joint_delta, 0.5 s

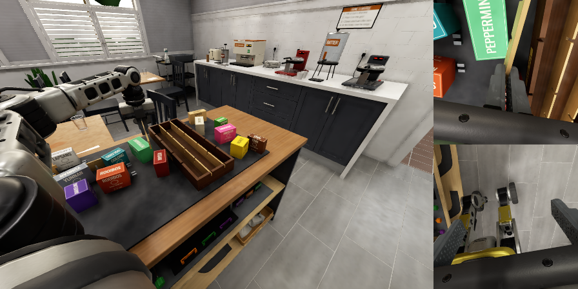R joints 118 55 -88 130 -61 98 -102, 291 -179 266, 0 0 -100, 0 -100 0, 110. L joints 91 83 -86 69 88 -94 52, 385 602 151, 1 1 -100, 91 -42 0, 4. Torso joints 441. Base. Head 35 35. Camera 112 51 471, 66 47 -58, 58 -81 0

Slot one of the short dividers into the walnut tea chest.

L488450514509499499340498 B500500500
